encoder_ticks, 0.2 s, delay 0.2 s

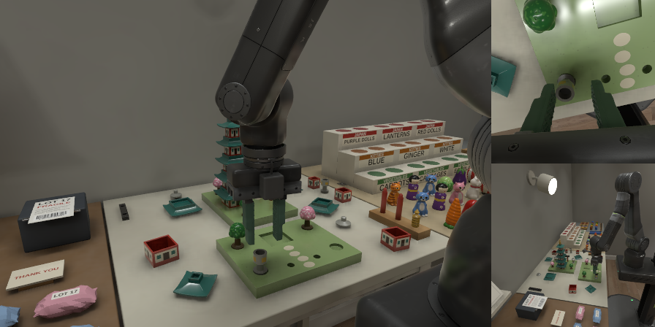R joints -40 33 119 1 29 49, 345 154 80, -1 0 -100, -17 -98 0, 38. Torso joints 474. Base. Camera -72 392 333, 86 -43 -26, -45 -89 -2
1598,2418,3397,2060,2380,2600,38,474,0,0,2048

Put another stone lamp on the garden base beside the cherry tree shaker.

1781,2400,3340,2055,2457,2422,38,474,0,0,2048
